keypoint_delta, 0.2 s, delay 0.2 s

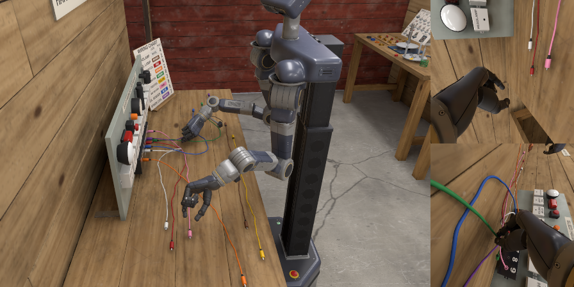R -163 884 1489, -77 64 3, -3 0 -100, 0, tips 18 37 125, 22 50 126, 7 45 63, -10 43 56, -22 42 51. L -76 763 814, -28 64 -71, 93 0 -37, 13, tips 15 -27 124, 15 -67 125, 7 -44 74, -10 -40 66, -21 -39 60. Base. Camera 1733, 0 52 85, 100 0 0

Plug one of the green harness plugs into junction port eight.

R510456501500500496501500496t498515495i498487495m500500500r500500500l500500500 L500500500504500498496500501t501501501i500500500m500500499r500500499l500500500
